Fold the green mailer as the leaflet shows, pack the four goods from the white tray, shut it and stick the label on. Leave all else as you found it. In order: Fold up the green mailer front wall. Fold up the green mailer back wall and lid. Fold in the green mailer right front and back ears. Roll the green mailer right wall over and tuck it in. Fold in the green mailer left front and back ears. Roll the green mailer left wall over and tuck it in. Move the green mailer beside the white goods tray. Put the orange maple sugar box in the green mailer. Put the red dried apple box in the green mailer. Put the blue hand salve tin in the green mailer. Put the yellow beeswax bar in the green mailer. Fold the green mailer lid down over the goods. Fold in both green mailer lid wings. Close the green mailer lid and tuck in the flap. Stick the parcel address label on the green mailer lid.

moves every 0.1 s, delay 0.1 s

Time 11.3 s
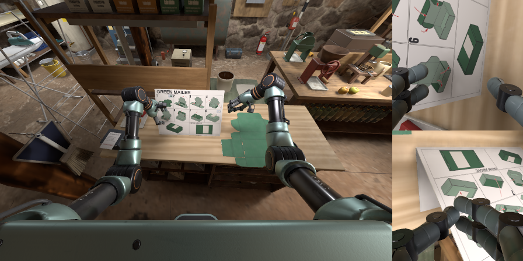C554 R548629381446582520416447489000t500494645i512504647m488504647e573604293 L453638378526589536499538407060t500539646i512462647m488462647e437616283 E500553

Rt500514492i500488494m500488494 B497431498
Rt500508496i500493497m500493497 B497429498
Rt500501499i500499499m500499499 B497427498
Rt500498500i500501500m500501500 B498426498
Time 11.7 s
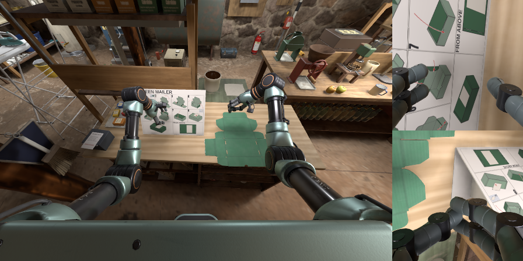C554 R548629381446582520416447489000t500496644i512501645m488501645e573604293 L453638378526589536499538407060t500539646i512462647m488462647e437616283 E500553

Ri500501500m500501500 B498429498
B497429498
B497432499
B498438499
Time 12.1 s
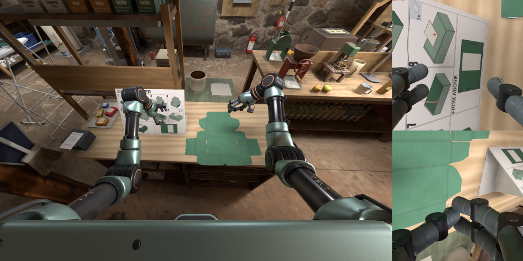C554 R548629381446582520416447489000t500494644i512502646m488502646e572604293 L452638378526590536499538407060t500539646i512462647m488462647e437616283 E500553

Rt500501500 B498444499
B498449498
B498457499
B499465499
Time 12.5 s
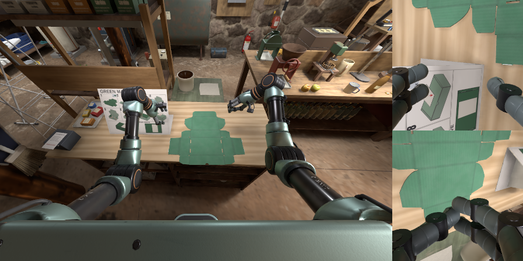C554 R547629381446582520416447489000t500494644i512503646m488503646e574604293 L452637378526590536499538407060t500539646i512462647m488462647e438616283 E500553

Rt500501500i500499500m500499500 B499474499
B499483499
B499492500
hold
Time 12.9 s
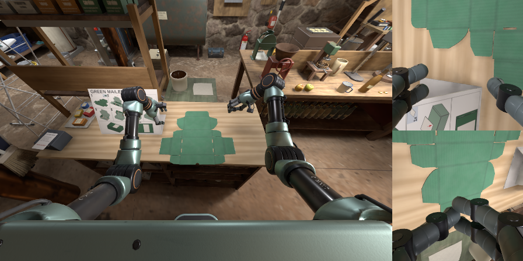C554 R547629381446582520416447489000t500494644i512503646m488503646e571604293 L452638378526590536499538407060t500539646i512462647m488462647e435616283 E500553

hold
hold
hold
hold
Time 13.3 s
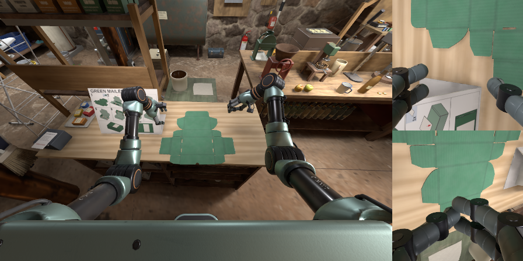C554 R548629381446582520416447489000t500494644i512503646m488503646e573604293 L453638378526589536499538407060t500539646i512462647m488462647e437616283 E500553

hold
hold
hold
hold
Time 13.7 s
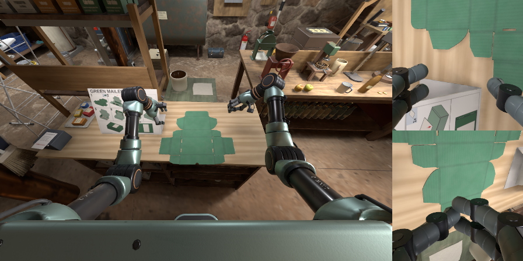C554 R547629381446582520416447489000t500494644i512503646m488503646e572604293 L452638378526590536499538407060t500539646i512462647m488462647e436616283 E500553

R499502499 L500502499
R500508499e499507502 L500508499e500508502
R500516498e500516502 L500516499e500517502
R500522499e500522501 L500522499e500522501
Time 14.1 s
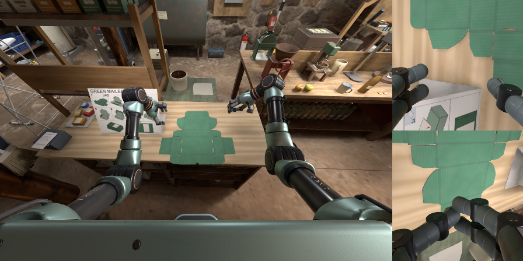C554 R548630381446582520416447489000t500494644i512503646m488503646e572604293 L453638378526589536499538407060t500539646i512462647m488462647e437616283 E500553

R500526499e499521500 L500526499e500522500
R500524499e499520501 L500525499e500521500
R500521498e499520501 L499521498e500521501
R500518499e499519502 L500518499e500520502
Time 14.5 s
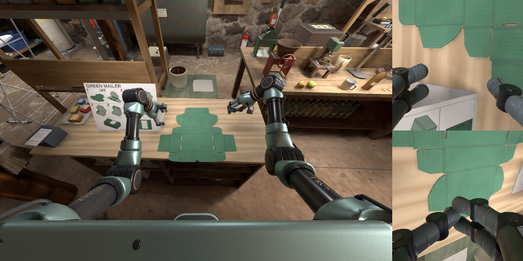C554 R548631381446582519416447489000t500494644i512503646m488503646e572606293 L452640378526590536499537407060t500539646i512462647m488462647e437618282 E500553

R500520499e499520502 L500520499e500520502
R500521499e499520502 L500521499e500520502
R499520499e499520501 L500520499e500520501
R499519498e499520501 L499520499e500520501
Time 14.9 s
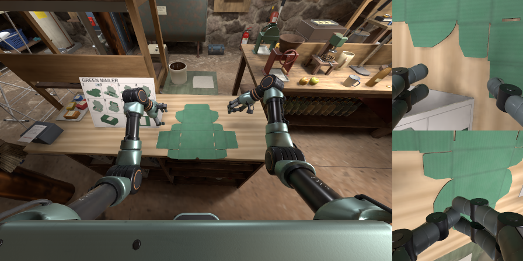C554 R548631381446582520416447489000t500494644i512503646m488503646e572606293 L452639378526590536499538407060t500539646i512462647m488462647e437618283 E500553

R500518498e499519502 L500519499e500520502
R500516498e500519503 L500516498e500520503
R500510499e500514503 L500509499e500515504
hold
